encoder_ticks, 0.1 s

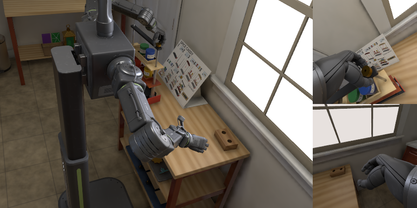R joints 75 102 -124 136 -24 -34 160, 371 -330 303, 46 54 -71, 76 -64 0, 24, tips 13 21 104, 18 58 106, 3 58 105, -11 58 103, -23 60 91. L joints 117 80 -120 131 57 -69 71, 453 308 421, 0 -1 -100, -98 -21 1, 38, tips 12 -14 105, 18 -64 105, 3 -65 106, -11 -65 102, -23 -67 91. Torso joints 922. Base. Camera -264 -1059 1240, 38 68 -63, 91 -40 11
2905,3204,636,3592,1770,1657,3872,24,13,21,104,18,58,106,3,58,105,-11,58,103,-23,60,91,3376,2954,686,3544,2695,1263,2856,38,12,-14,105,18,-64,105,3,-65,106,-11,-65,102,-23,-67,91,922,0,0,2048

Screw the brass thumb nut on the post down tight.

2905,3206,635,3593,1768,1656,3873,24,13,21,104,18,58,106,3,58,105,-11,58,103,-23,60,91,3389,2918,668,3550,2671,1195,2987,37,12,-14,105,18,-64,105,3,-65,106,-11,-64,102,-23,-67,91,923,0,0,2048
